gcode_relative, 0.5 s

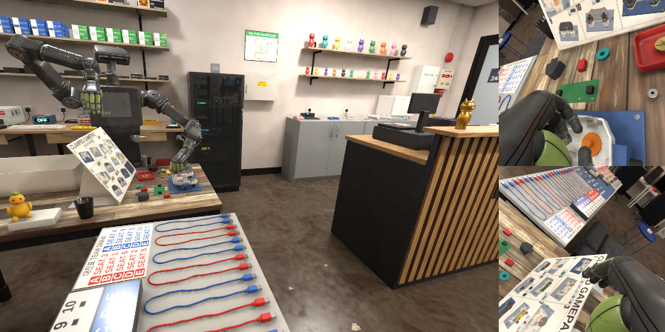R 424 -44 1106, 0 0 -100, 100 0 0, 96, tips 15 -12 123, 21 106 124, 4 106 125, -13 107 122, -28 104 102. L 541 293 788, -2 2 -100, -53 85 3, 9, tips 18 -30 107, 18 -64 108, 6 -43 74, -10 -41 65, -21 -39 59. Base. Camera 1747 138 1244, -86 40 -32, 41 91 4

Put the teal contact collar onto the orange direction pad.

T2 G91 G1 X0.1 Y0.0 Z18.6 A0.0 B0.0 C0.0 S8.9
